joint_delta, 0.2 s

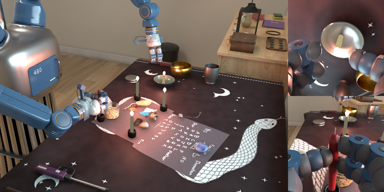R joints 56 93 45 76 10 57 -42, 489 -87 108, 13 99 -3, 99 -13 0, 3, tips 0 -15 107, 15 11 110, -15 10 111. L joints 36 55 25 83 -49 37 -48, 567 315 132, 20 -12 -97, -48 85 -20, 30, tips 0 27 108, 15 -25 109, -15 -26 110. Torso joints 233. Camera 987 -933 640, -31 82 -48, 93 36 2

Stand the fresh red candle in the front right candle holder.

R497518498477499514493497t500509493i500489492m500490492 L500500500500500500500499t500500500i500500500m500500500
